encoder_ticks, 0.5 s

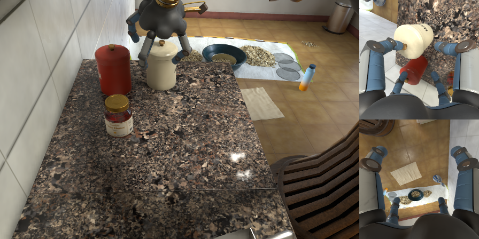R joints -33 100 81 124 83 92 133, 530 -452 264, 10 0 -100, 71 -70 7, 195, tips 0 -110 179, 109 0 179, 0 109 179, -109 0 179. L joints 41 98 -100 92 -80 55 -144, 807 124 164, 23 -34 -91, -94 17 -30, 113, tips 0 66 178, 67 0 179, 0 -67 179, -67 0 179. Torso joints 335. Camera 628 849 554, 9 -74 -67, -98 -18 6
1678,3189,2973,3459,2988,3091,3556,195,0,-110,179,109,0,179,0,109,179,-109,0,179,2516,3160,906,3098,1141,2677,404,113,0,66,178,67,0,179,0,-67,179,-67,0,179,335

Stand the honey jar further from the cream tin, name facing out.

1677,3188,2974,3458,2988,3091,3556,195,0,-110,179,109,0,179,0,109,179,-109,0,179,2664,3134,917,3132,1123,2618,406,94,0,63,179,62,0,179,0,-63,179,-62,0,179,335
